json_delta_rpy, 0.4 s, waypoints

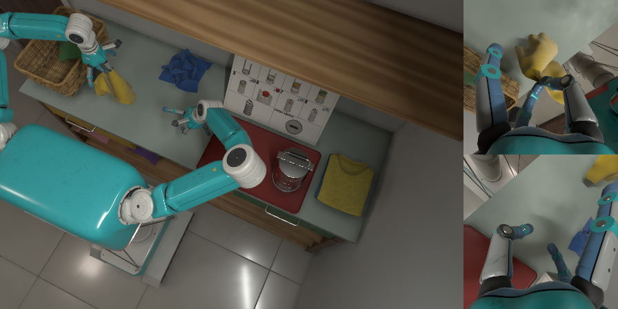R 400 -192 143, -1 52 -85, 100 7 3, 36, tips 0 -25 123, 96 0 108, 0 25 123, -96 0 108. L 419 130 269, -1 1 -100, 0 -100 -1, 0, tips 0 10 121, 75 0 122, 0 -3 122, -76 0 121. Base. Camera -44 -583 1330, 31 14 -94, 40 -92 0

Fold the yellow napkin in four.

{"right": {"position": {"x": -7.5, "y": 18.0, "z": 1.4}, "rotation": {"roll": 6.7, "pitch": 1.5, "yaw": -4.6}, "grip": 0.28, "thumb": {"thumb_x": 0.0, "thumb_y": 0.3, "thumb_z": 0.0}, "index": {"index_x": -0.4, "index_y": 0.0, "index_z": 0.3}, "middle": {"middle_x": 0.0, "middle_y": 0.1, "middle_z": 0.0}, "ring": {"ring_x": -0.3, "ring_y": 0.0, "ring_z": -0.3}}, "left": {"position": {"x": -0.9, "y": -20.0, "z": 1.2}, "rotation": {"roll": -0.4, "pitch": 0.3, "yaw": -0.3}, "thumb": {"thumb_x": 0.0, "thumb_y": -22.5, "thumb_z": -16.8}, "index": {"index_x": 0.0, "index_y": 0.0, "index_z": -0.2}, "middle": {"middle_x": 0.0, "middle_y": 31.7, "middle_z": -30.9}, "ring": {"ring_x": -1.9, "ring_y": 0.0, "ring_z": -0.2}}, "base": {"forward": 0.0, "left": -0.1, "turn_left": 0.0}}
